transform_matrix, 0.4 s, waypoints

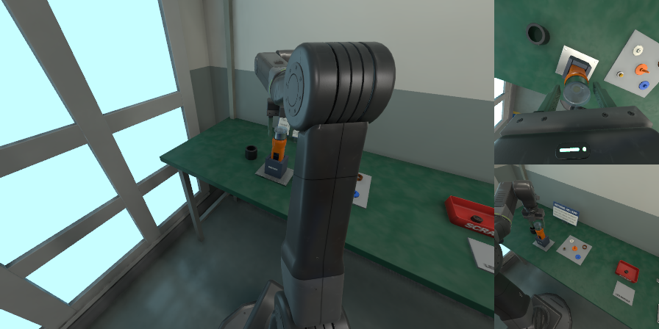R 488 274 192, 0 0 -100, 47 -88 0, 64. Base. Camera -96 48 512, 67 43 -60, 54 -84 0
matrix: 0.880 0.475 0.001 0.488 0.475 -0.880 0.002 0.274 0.002 -0.001 -1.000 0.192; gripper: 0.064
base: 0.000 0.000 0.000

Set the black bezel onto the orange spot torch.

matrix: 0.876 0.483 0.001 0.490 0.483 -0.876 0.000 0.276 0.001 0.000 -1.000 0.221
